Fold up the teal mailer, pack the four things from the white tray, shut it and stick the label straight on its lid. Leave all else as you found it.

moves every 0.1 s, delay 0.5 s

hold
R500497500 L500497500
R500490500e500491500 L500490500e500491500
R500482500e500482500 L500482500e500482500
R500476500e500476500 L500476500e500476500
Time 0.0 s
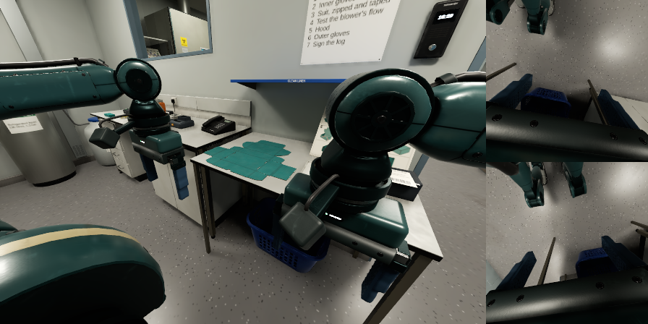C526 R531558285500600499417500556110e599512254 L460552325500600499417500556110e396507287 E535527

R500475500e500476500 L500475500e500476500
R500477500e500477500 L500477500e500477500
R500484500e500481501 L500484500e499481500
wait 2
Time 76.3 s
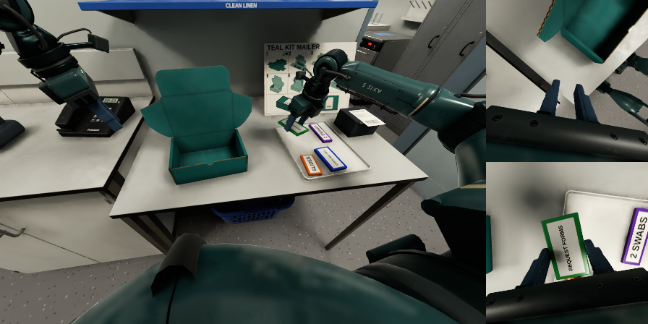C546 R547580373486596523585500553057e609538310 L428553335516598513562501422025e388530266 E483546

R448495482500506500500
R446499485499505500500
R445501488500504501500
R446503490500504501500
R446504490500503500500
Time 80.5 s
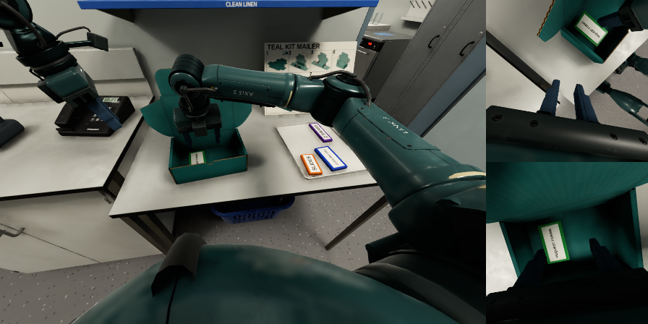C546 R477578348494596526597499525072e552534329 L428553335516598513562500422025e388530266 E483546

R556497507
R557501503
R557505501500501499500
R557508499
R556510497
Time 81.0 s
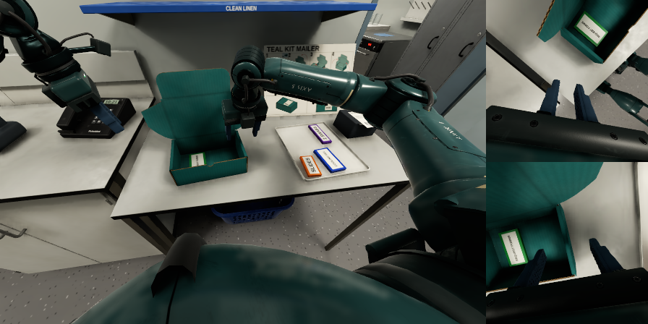C546 R506575354494596526597500525072e580535326 L428555335516598513562501422025e388531266 E483546

R556512496
R556512496500501500500
R556513496
R556512496
R555512495499501500500
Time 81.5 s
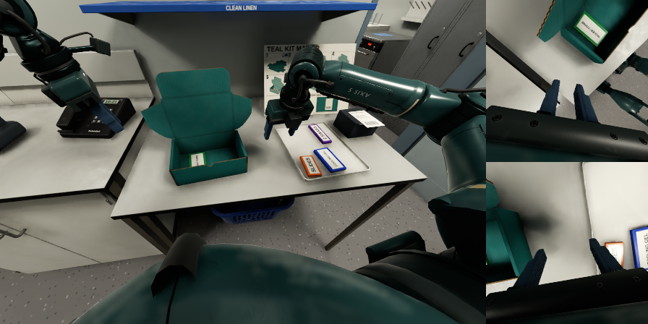C546 R532577355494596526597499524072e605536313 L428555335516598513562500422025e388531266 E483546

R552511496
R546510497e515499468
R533508498e509501478
R516504498
hold
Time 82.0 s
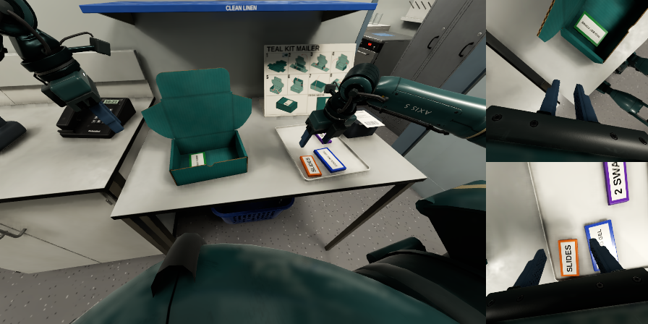C546 R564583353494596526597500523072e624537293 L428555335516598513562500422025e388531266 E483546

hold
hold
R499515499500497500500
R498530498500494500500
R499534498500495500500
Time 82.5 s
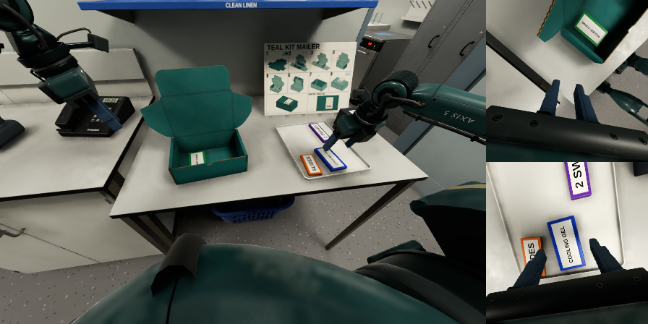C546 R581586352494597525597500522072e631535279 L428553335516598513562500422025e388530266 E483546

R500527500
R500515500
R500506500
hold
hold
R500500500500500500497
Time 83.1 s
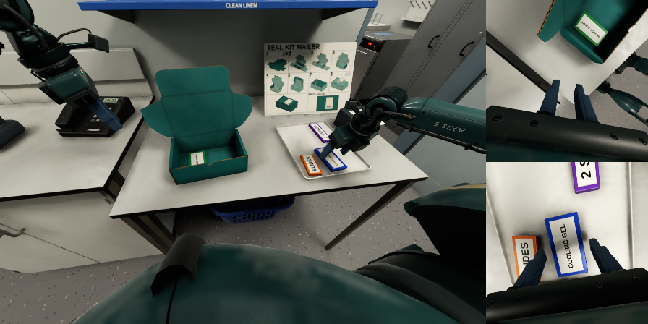C546 R580594351493597525596500527072e631535278 L428553335516598513562501422025e388530266 E483546

hold
hold
R500500500500500500497
hold
R500500500500500500497
hold
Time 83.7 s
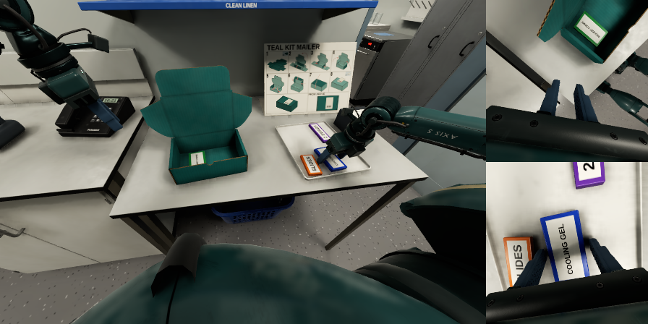C546 R580599351492597525596500528072e631536279 L428553335516598513562501422025e388530266 E483546

R500500500500500500497
hold
R500500500500500500497
hold
R500500500500500500497
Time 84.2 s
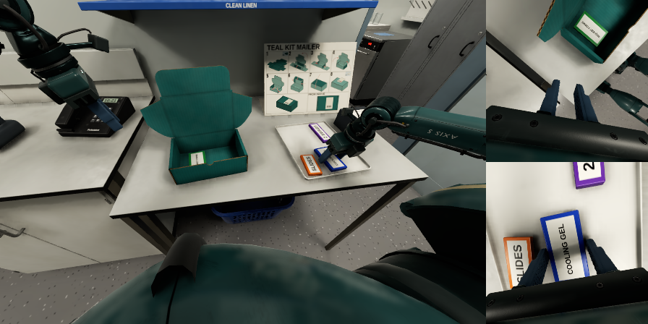C546 R580599351492597525596500528063e631536279 L428553335516598513562501422025e388530266 E483546

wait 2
R499492500
R498477500
R490465501
R477462502
R463468504
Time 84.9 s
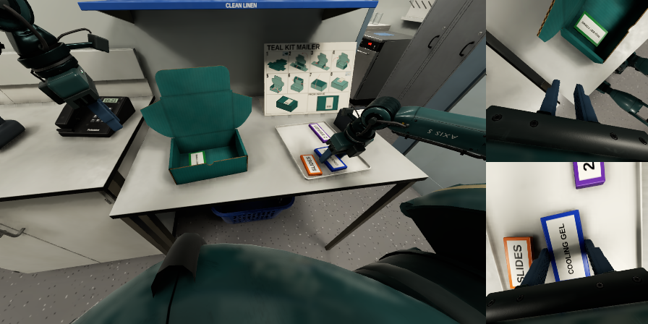C546 R580599351492597525596500528058e631536279 L428553335516598513562501422025e388530266 E483546

R453478505e482501537 Le501500500
R447485505500501500500e478500541
R446487504e473499542
R446488504e470498542
R446488505
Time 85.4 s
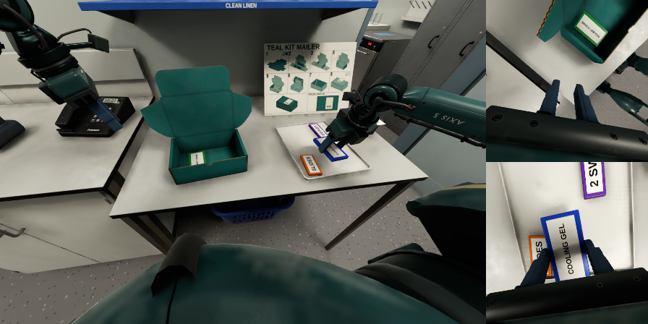C545 R576587351492596525596500528058e630535281 L428553335516598513562501422025e388530266 E483546

R446488504
R446488504
R446490503500501500500
R446492502
R446495500
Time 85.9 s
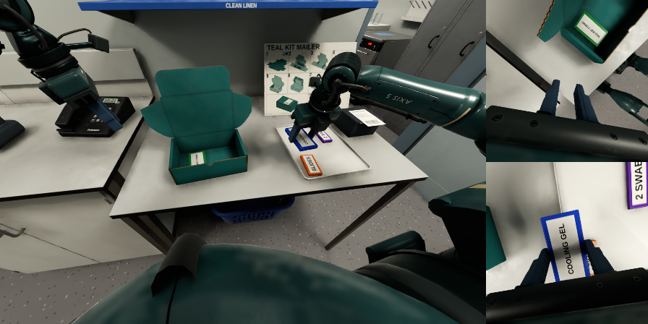C546 R547578354493597525596499527058e618535301 L428553335516598513562501422025e388530266 E483546

R446498498
R445502496
R446504494
R451506494
R457505494
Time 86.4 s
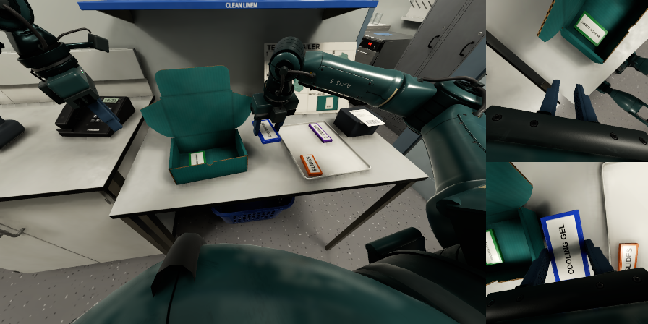C546 R519573355494597525597499526058e596534319 L428553335516598513562501422025e388530266 E483546

R470504496500501500500
R485501498
hold
R501500500501500501500
R501500500
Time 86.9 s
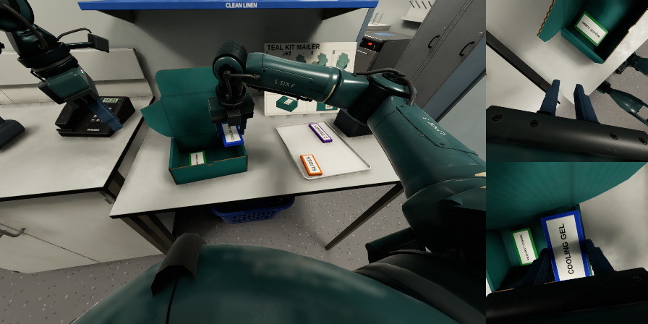C546 R495574353494597525597499526058e571533328 L428553335516598513562501422025e388530266 E483546

hold
R500511500e501502500
R500531500e501510500
R500546499e503521499
R500548500e501523499
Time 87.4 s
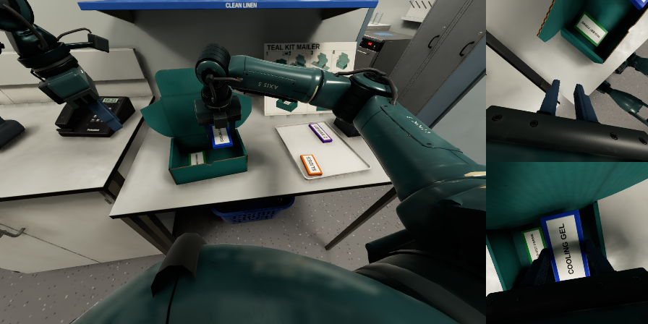C546 R487575352494596526597499525058e564534329 L428553335516598513562501422025e388530266 E483546

R500540500
R501531500
R501516500
R501507500
R500501500
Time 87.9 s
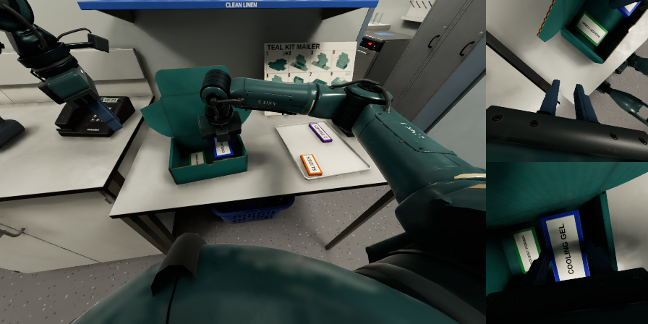C546 R487586351494596526597499525057e565538329 L428553335516598513562500422025e388530266 E483546

hold
hold
R500500500500500500512
hold
hold
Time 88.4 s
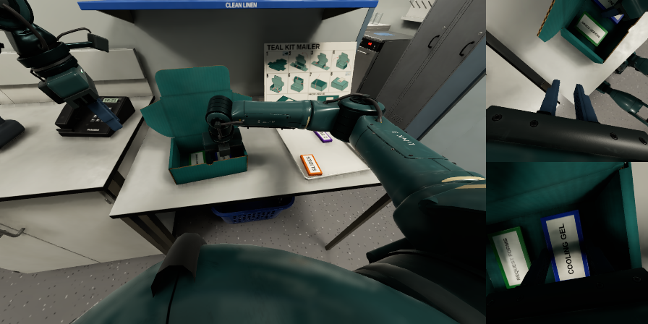C546 R487599351494596526597499525057e565544328 L428553335516598513562501422025e388530266 E483546

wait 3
R500491500
R500475500
R503459501
R510452502
R523456503
R540469505500501499500
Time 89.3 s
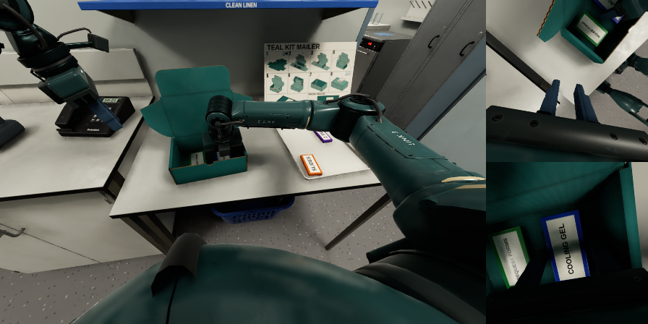C546 R487599351494596526597499525069e565544328 L428553335516598513562501422025e388530266 E483546

R552481507
R556486509499502500500
R557491512
R556496515500502500500
R555501519
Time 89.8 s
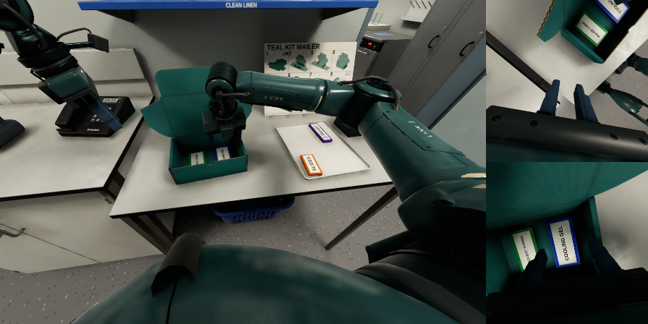C546 R491580352494596526597499525069e569536328 L428553335516598513562500422025e388530266 E483546

R554505523
R553508525500501500500
R552510526500502500500e525501482
R551511526e522499483
R551510526500501499500e517501485
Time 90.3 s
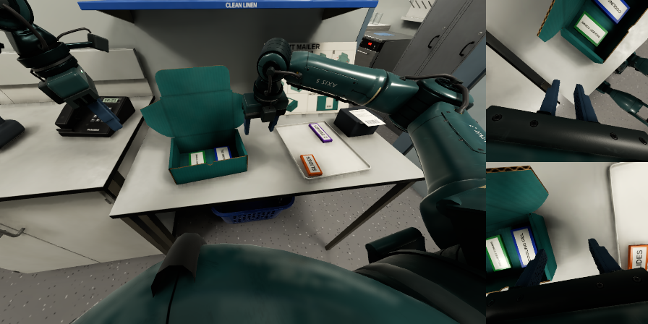C546 R516573357495596526597499523069e593534321 L428553335516598513562500422025e388530266 E483546

R551511526500501499500
R551510526500502500500
R551510526
R551510525
R547510524501501499500
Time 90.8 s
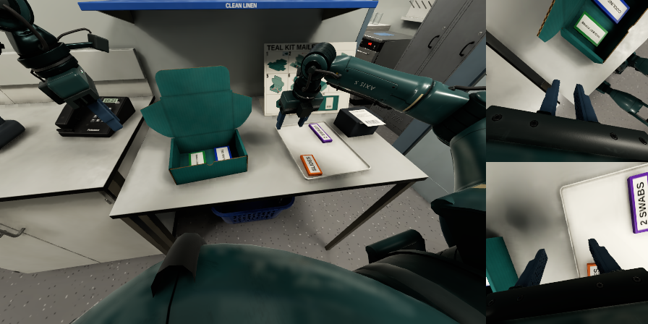C546 R546578371495596526598500521069e608535311 L428553335516598513562501422025e388530266 E483546

R542509521500502499500
R530506515
R514502508
R503500502501500500500
hold
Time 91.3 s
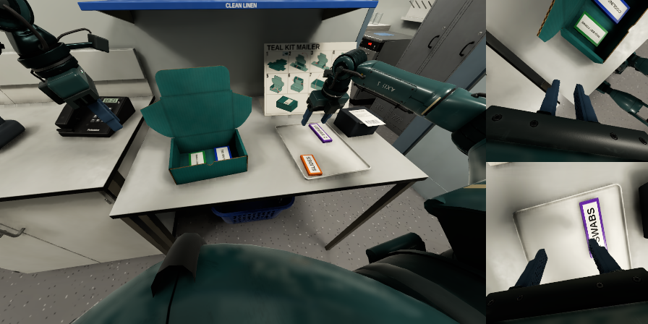C546 R570582383495597525598500519069e613537306 L428553335516598513562501422025e388530266 E483546

hold
R499516497500498500497
R497531495500496500500
R498536495500497500497
R499527498
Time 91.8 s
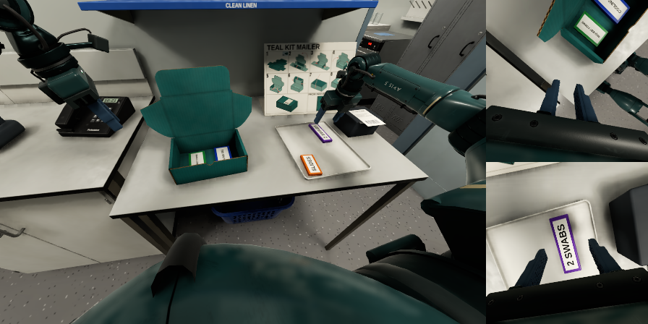C546 R585586391496597525598500517069e613538306 L428553335516598513562501422025e388530266 E483546

R500515500500500500497
hold
R500501500500500500497
hold
R500500500500500500497
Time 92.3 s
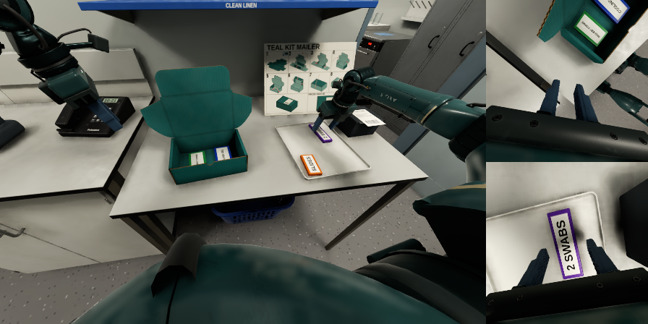C546 R584595389495597526598500521063e614541305 L428553335516598513562501422025e388530266 E483546

hold
R500500500500500500497
hold
R500500500500500500497
hold
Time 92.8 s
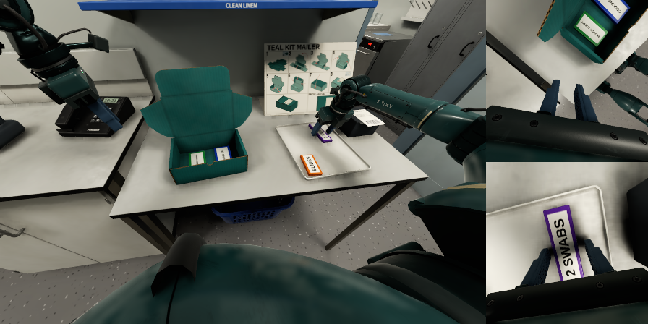C546 R584599390495596526598500521057e614542305 L428553335516598513562501422025e388530266 E483546

R500500500500500500497
hold
R500500500500500500497
hold
R500500500500500500497
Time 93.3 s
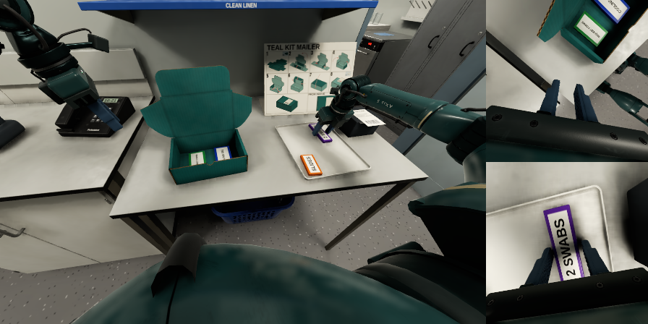C546 R584599389495596526598500521048e614542305 L428553335516598513562501422025e388530266 E483546

hold
R500498500500500500497
R499485500
R496470499
R485463493
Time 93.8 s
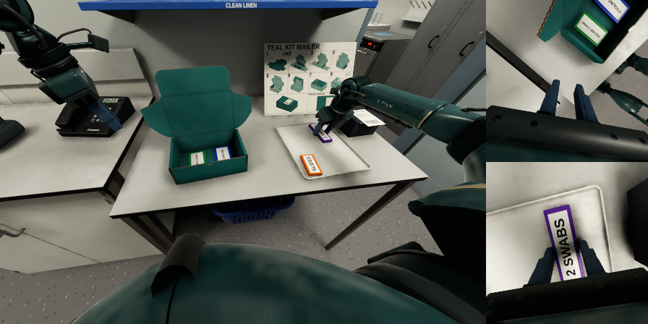C546 R584599389495597526598500521042e614542305 L428553335516598513562501422025e388530266 E483546

R473465487e501488500
R461475481500499500500e499490502
R455484478
R452490476499499500500
R451490477
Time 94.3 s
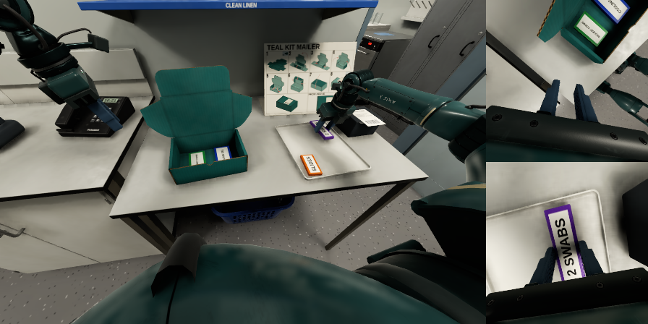C546 R584595389495597526598500521039e614540305 L428553335516598513562500422025e388530266 E483546

R451490476500499500500
R451489476
R452490476
R451490477e480494517
R451490477499499500500e477494519
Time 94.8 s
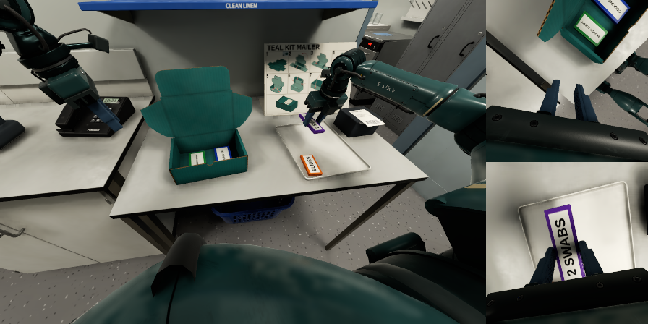C546 R565581380495596526598500522039e613537306 L428554335516598513562501422025e388530266 E483546

R451490477e474495518
R451493478e469494519
R450494480500499500500e466495519
R448496483e461496519
R447498485
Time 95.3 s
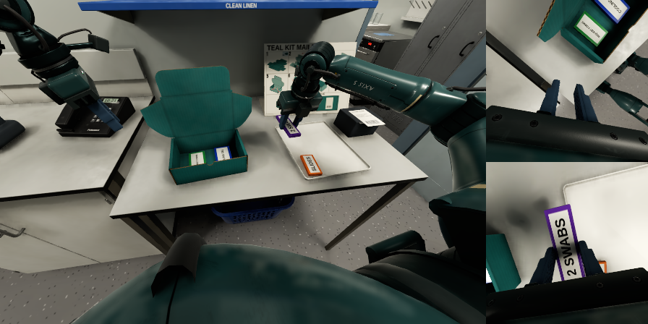C546 R540576367495596526597499522039e605536313 L428554335516598513562500422025e388530266 E483546

R446502488
R446503489500499501500
R447504490
R447504490
R447504491
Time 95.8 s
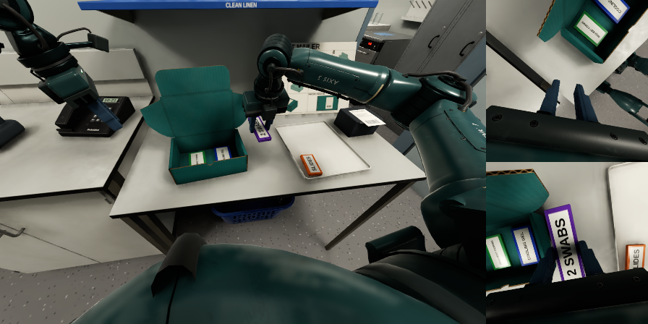C546 R517572357495596526597499524039e589532323 L428553335516598513562500422025e388530266 E483546

R448503491
R454503492
R462502493
R477501496500499500500
hold
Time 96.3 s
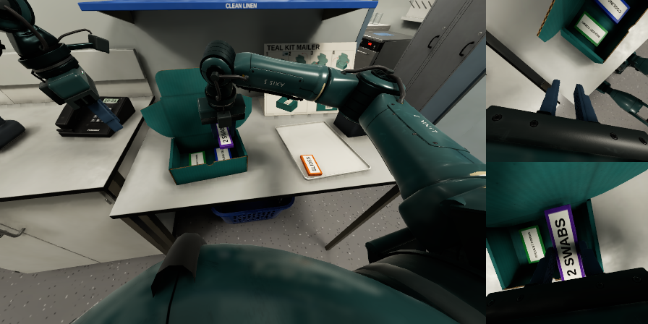C546 R489573350495596526597499525039e564532329 L428554335516598513562501422025e388530266 E483546

hold
hold
R500521500
R499541500
R500547500
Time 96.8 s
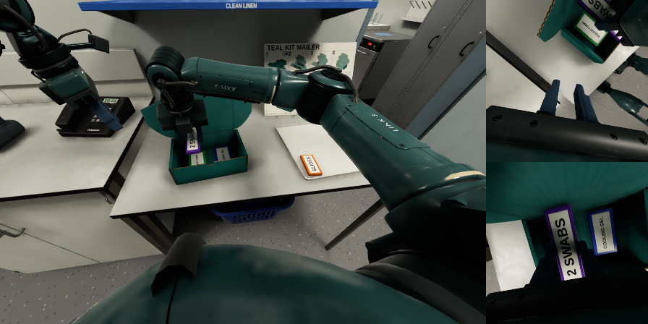C546 R466575346495596526597499525039e543532327 L428554335516598513562501422025e388530266 E483546

R500538500
R501529499
R501522500
R500512500
hold
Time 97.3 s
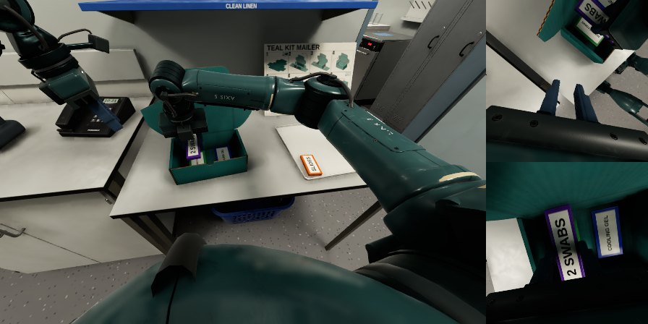C546 R465583346495596526597499525039e543536327 L428554335516598513562501422025e388530266 E483546

hold
hold
R500500500500500500520
hold
hold
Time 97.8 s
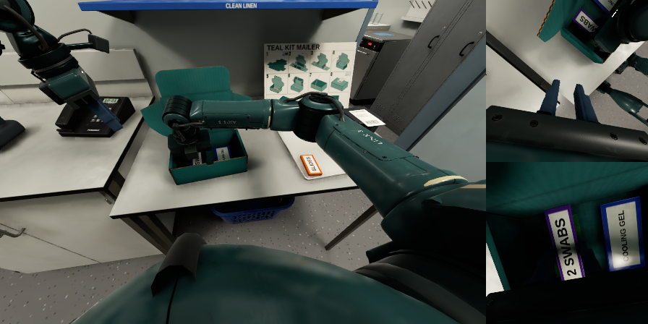C546 R465597346494596526597499525039e543543327 L428554335516598513562501422025e388530266 E483546

hold
hold
hold
hold
hold
R501492501
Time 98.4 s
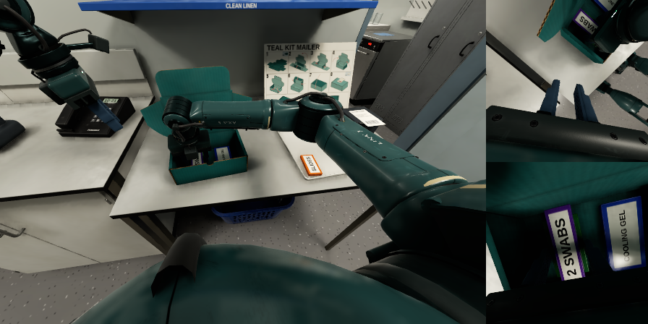C546 R465597346494596526597499525055e543543327 L428554335516598513562501422025e388530266 E483546

R501477501
R504463501
R511458502
R524464504500501500500
R539476507
R549486509500502500500
R553491510500502500500
R553492510500502500500
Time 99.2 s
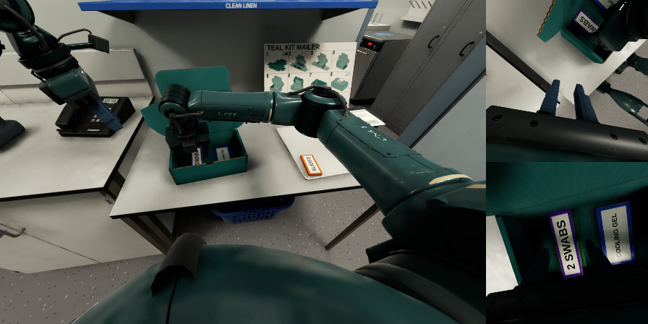C546 R466589346494596526597499525059e544539328 L428554335516598513562501422025e388530266 E483546

R553493510
R553494509500502499500
R553495508500502499500e545497487
R553497504499503500500e547498483
R553500500499503500500e546501480
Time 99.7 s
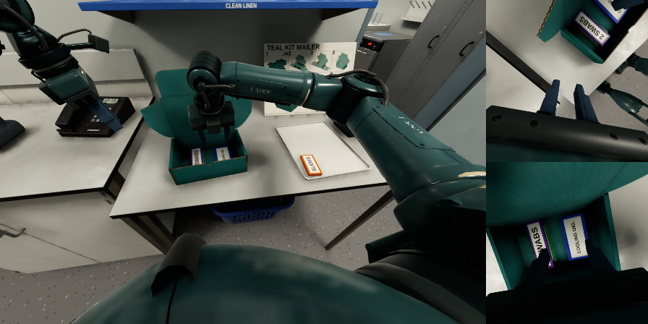C546 R485577350495596526597499523059e563534329 L428554335516598513562500422025e388530266 E483546

R553505496500503500500e546503476
R552510492500504499500
R551514488500505499500
R550515486500505499500
R550515486500504500500
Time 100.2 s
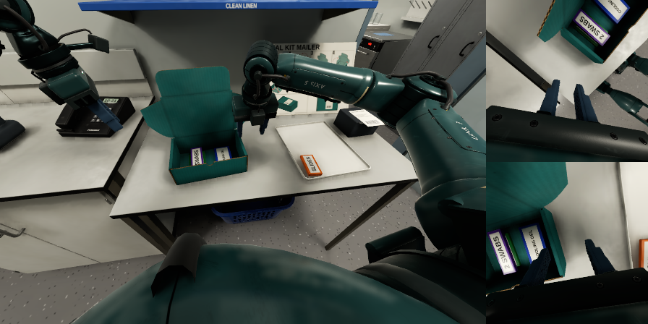C546 R510574354496596527598499520059e588533323 L428554335516598513562500422025e388530266 E483546

R549515486499504500500
R545514487499504500500
R540513488500504500500
R529509491
R514504495
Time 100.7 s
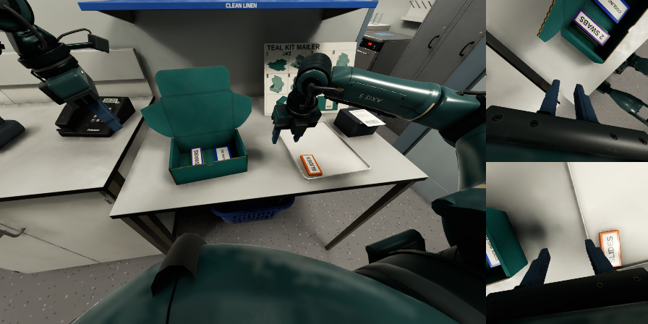C546 R540579350498596527599499513059e611536308 L428554335516598513562500422025e388530266 E483546

hold
hold
hold
R501516501500501500497
R502531501500502500500
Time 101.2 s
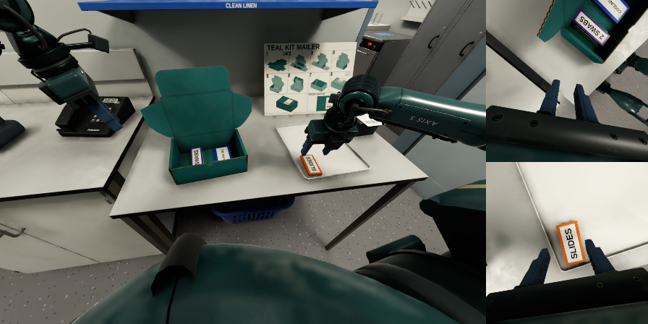C546 R561585344499596527600500506059e626536289 L428554335516598513562500422025e388530266 E483546

R502534500
R500526499
R500515500500500500500
R500506500
hold
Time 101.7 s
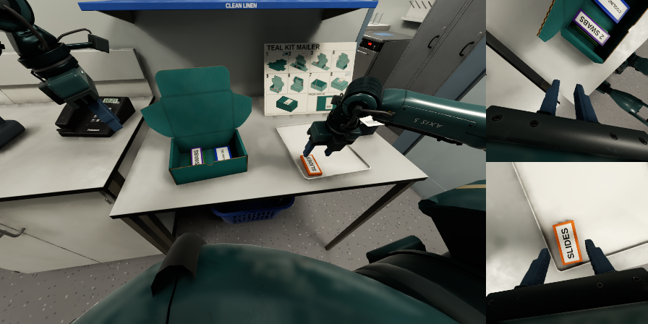C546 R562586343499596527600500506059e626536289 L428554335516598513562501422025e388530266 E483546

hold
R500500500500500500497
hold
R500500500500500500497
hold
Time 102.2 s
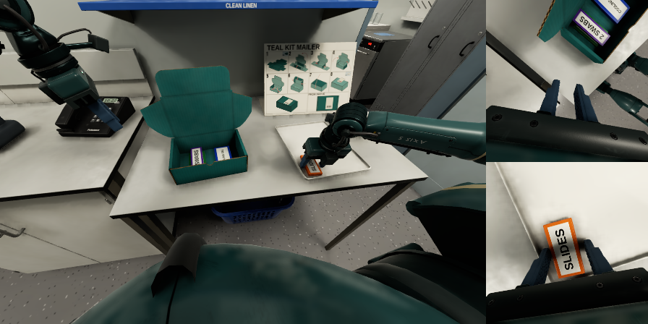C546 R562599343499596526600499504056e626538289 L428554335516598513562501422025e388530266 E483546

R500500500500500500497
hold
R500500500500500500497
hold
R500500500500500500497
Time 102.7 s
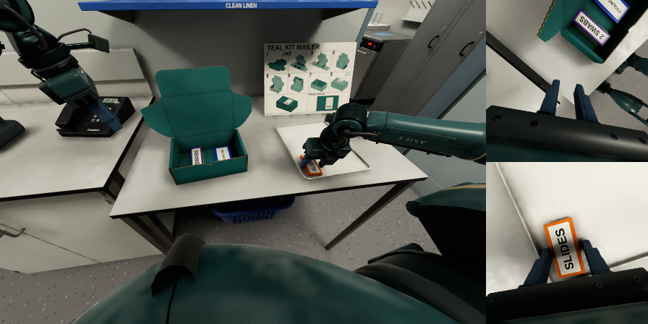C546 R562599343499596526600500505052e626538289 L428554335516598513562501422025e388530266 E483546

hold
R500491500
R498475501
R489463504500499500500
R474460508500497500500
R460466512500496500500e476495538
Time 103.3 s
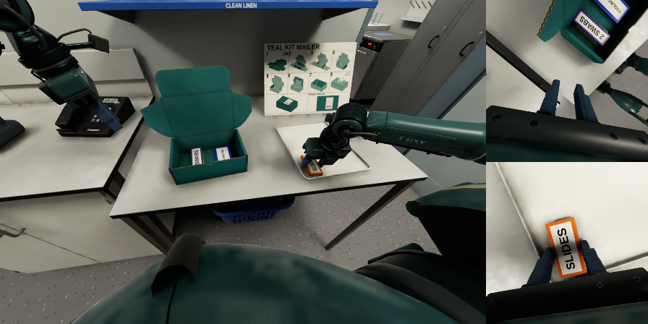C546 R562599343499596526600500505045e626538289 L428554335516598513562501422025e388530266 E483546

R451474514500496500500e467494544
R447480515500495500500e461494545
R445483516500495500500
R445485515500495500500
R444486512500495500500
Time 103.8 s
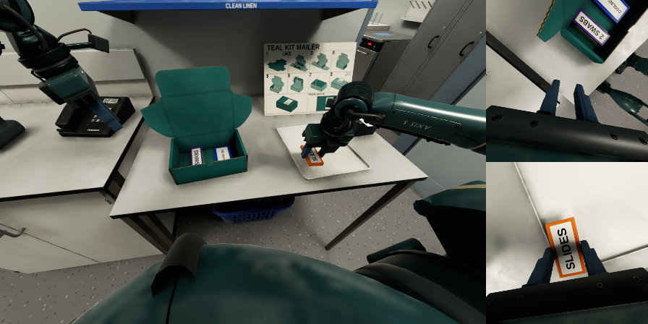C545 R558586345499596526600500506044e624537293 L428554335516598513562501422025e388530266 E483546

R443490508500495500500
R442494504501495500500
R442500500501496500500
R442503496500496500500
R446505495500497501500
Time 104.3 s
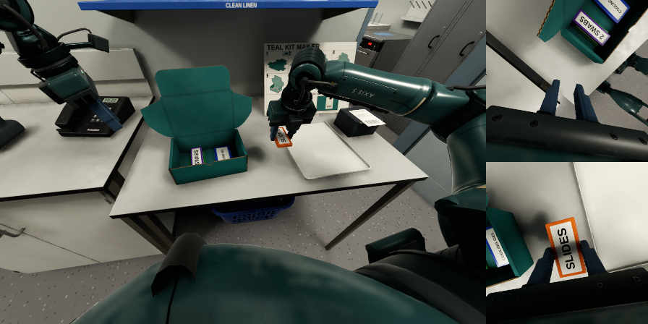C546 R531575352497597526599499515044e603534315 L428553335516598513562501422025e388530266 E483546

R453505494501497501500e460498507
R467504495e470498504
R484502498e487497501
Re496501500 Le499498499
hold
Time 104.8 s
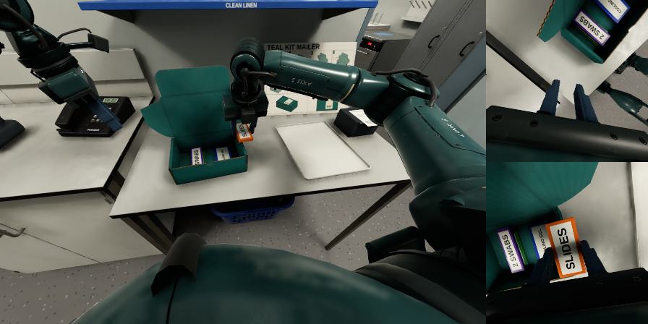C546 R501573354496597526597498523044e576533327 L428553335516598513562501422025e388530266 E483546

hold
hold
R500500500
R500503500
R500520500
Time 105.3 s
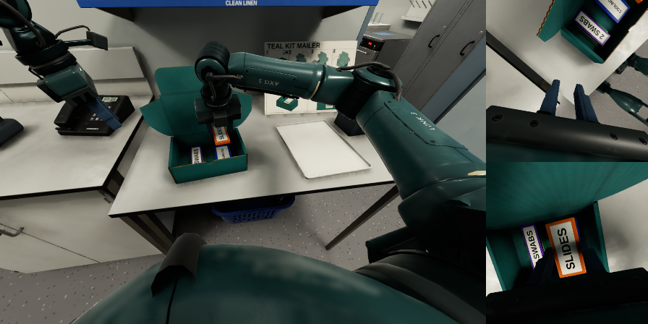C545 R487574352495596526597499525044e564531329 L428552335516598513562500422025e388529266 E483546

R500539500
R500543499
R500536499
R500527500
R501521500
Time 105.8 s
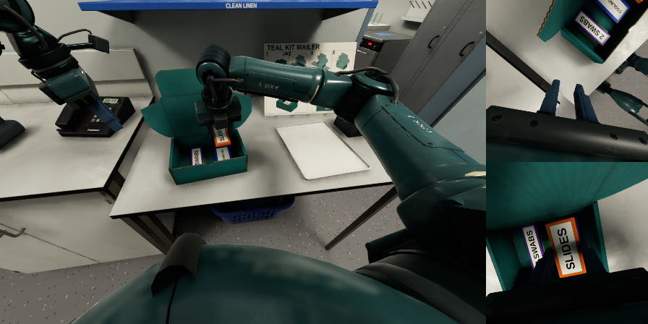C546 R487575352494596526597499525044e564533329 L428554335516598513562500422025e388530266 E483546

R501511500
hold
R500500500
hold
R500500500500500500512 L500500500500500500505
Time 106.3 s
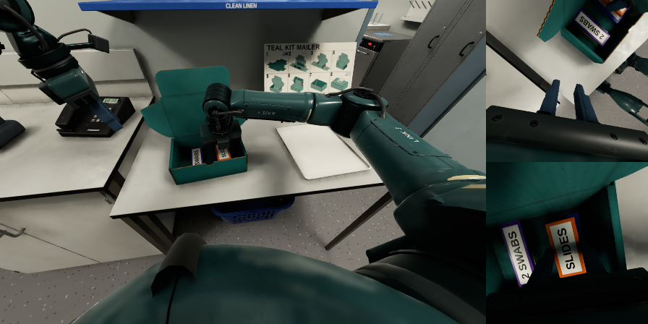C546 R487592351494596526597499525044e565542328 L428554335516598513562501422025e388530266 E483546

hold
hold
hold
hold
hold
R500497501
